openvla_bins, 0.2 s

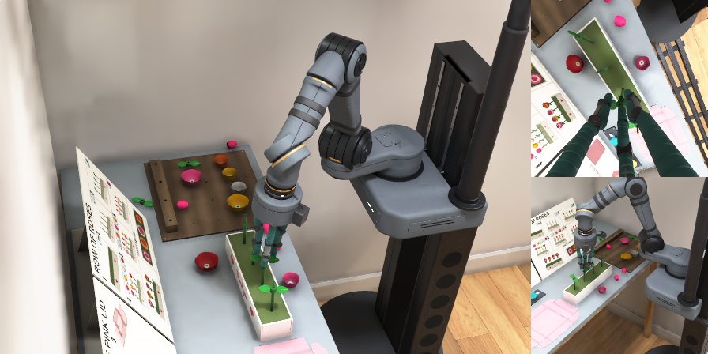R -1 173 1662, -15 74 65, 88 -20 43, 27. Base. Camera 1332, 5 -77 -63

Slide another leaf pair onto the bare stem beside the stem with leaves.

128 131 131 128 128 128 42 128 128 128
